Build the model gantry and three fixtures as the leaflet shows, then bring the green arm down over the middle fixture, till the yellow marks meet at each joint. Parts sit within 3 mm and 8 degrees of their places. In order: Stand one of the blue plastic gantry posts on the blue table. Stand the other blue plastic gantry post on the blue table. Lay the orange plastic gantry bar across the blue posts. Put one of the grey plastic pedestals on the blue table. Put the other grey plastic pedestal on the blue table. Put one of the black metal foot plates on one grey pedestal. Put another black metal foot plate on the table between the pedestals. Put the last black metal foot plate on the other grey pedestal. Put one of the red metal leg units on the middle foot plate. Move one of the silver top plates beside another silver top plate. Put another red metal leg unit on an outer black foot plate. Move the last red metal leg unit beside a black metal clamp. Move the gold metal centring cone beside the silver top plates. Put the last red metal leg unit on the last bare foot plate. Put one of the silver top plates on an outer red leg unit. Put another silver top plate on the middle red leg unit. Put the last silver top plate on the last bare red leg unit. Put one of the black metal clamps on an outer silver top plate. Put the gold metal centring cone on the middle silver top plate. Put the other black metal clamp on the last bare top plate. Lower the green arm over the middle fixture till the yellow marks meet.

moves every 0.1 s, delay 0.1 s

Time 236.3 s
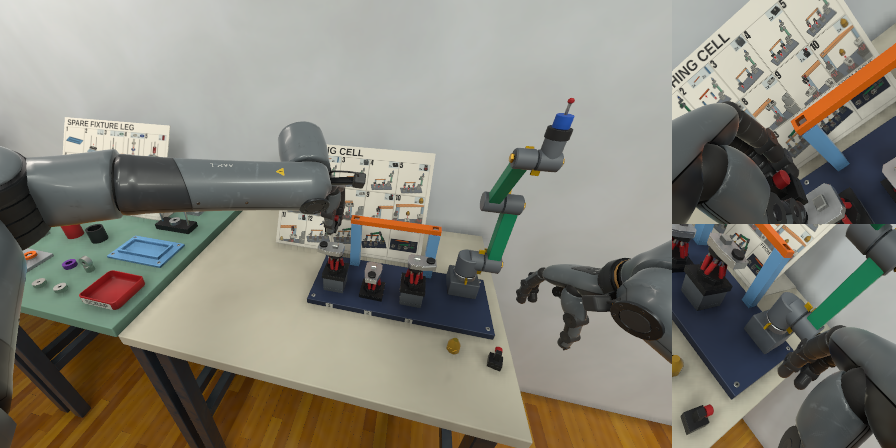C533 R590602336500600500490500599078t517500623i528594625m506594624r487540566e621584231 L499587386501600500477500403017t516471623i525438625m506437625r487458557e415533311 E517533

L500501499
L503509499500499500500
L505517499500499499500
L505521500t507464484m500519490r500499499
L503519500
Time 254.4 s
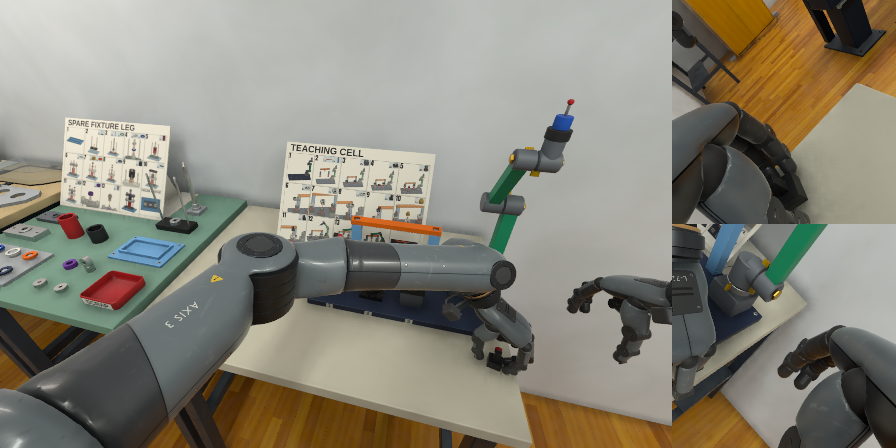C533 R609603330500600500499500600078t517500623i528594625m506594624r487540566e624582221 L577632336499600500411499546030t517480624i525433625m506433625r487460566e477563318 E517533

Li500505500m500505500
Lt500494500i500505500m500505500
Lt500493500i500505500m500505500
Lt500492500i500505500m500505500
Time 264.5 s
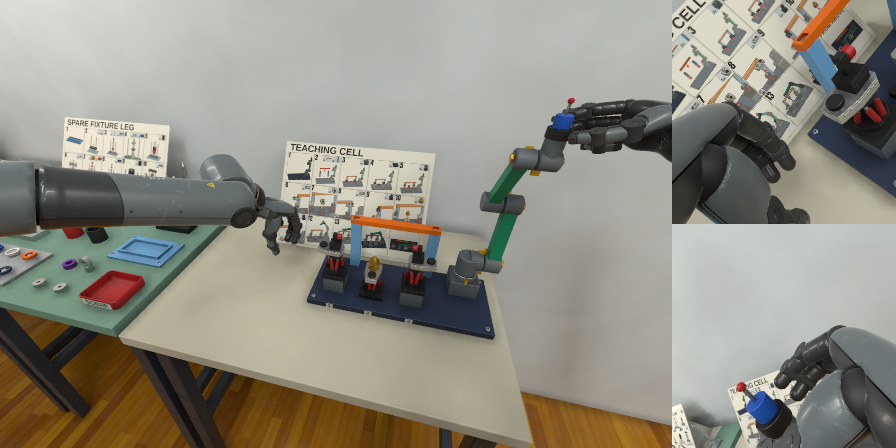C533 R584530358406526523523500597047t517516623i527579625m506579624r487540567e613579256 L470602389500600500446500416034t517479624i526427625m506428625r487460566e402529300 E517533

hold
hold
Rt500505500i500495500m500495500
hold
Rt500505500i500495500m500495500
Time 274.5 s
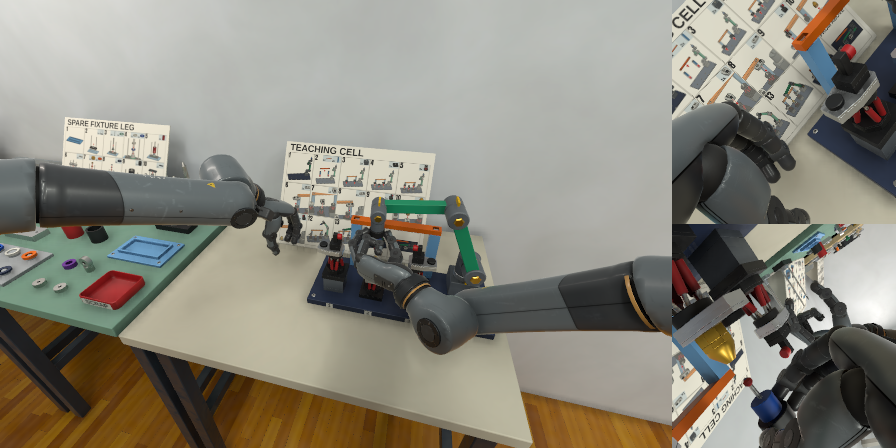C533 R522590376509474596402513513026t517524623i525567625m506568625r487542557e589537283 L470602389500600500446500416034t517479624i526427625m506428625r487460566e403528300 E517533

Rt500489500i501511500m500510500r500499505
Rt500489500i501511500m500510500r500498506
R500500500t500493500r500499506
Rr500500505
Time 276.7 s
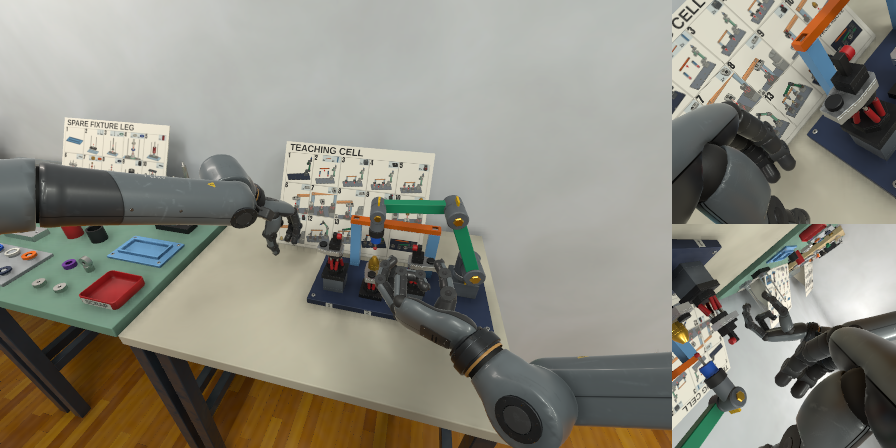C533 R533579341509474596402513513056t517510623i527583625m506583625r487540566e613531261 L470602389500600500446500416034t517479624i526427625m506428625r487460566e403528300 E517533

hold
hold
hold
hold
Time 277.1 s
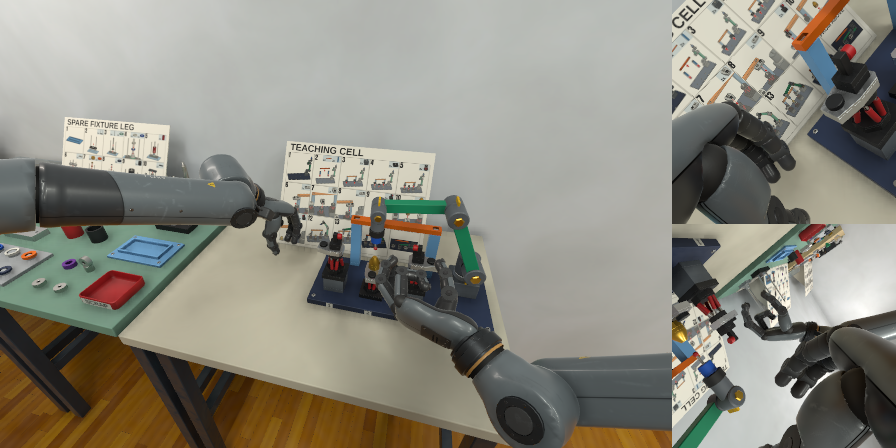C533 R533579341509474596402513513056t517510623i527583625m506583625r487540566e613531260 L470602389500600500446500416034t517479624i526427625m506428625r487460566e403528300 E517533

hold
hold
hold
hold
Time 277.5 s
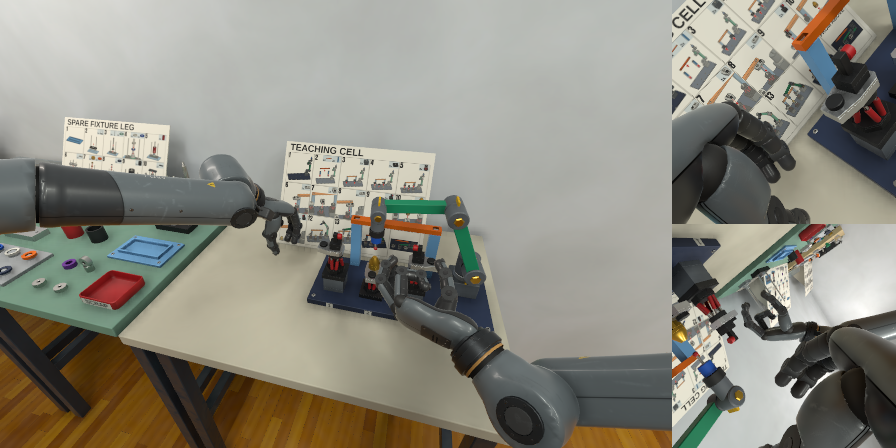C533 R533579341509474596402513513056t517510623i527583625m506583625r487540566e613531260 L470602389500600500446500416034t517479624i526427625m506428625r487460566e403528300 E517533

hold
hold
hold
hold
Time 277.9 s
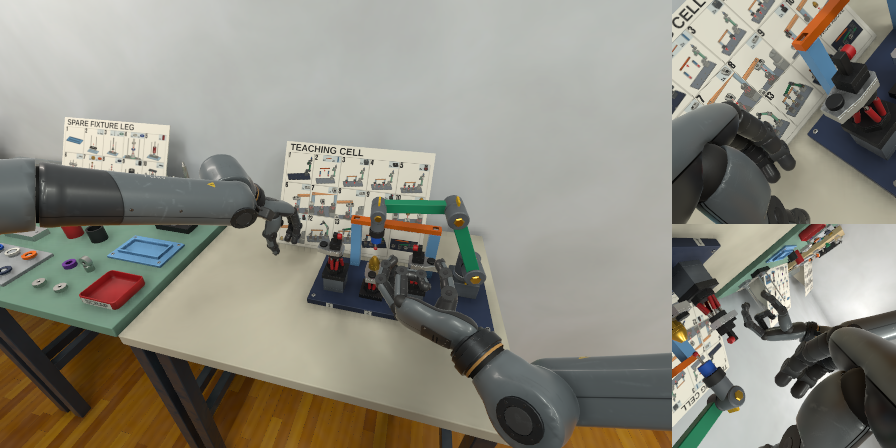C533 R533579341509474596402513513056t517510623i527583625m506583625r487540566e613531260 L470602389500600500446500416034t517479624i526427625m506428625r487460566e403528300 E517533

done
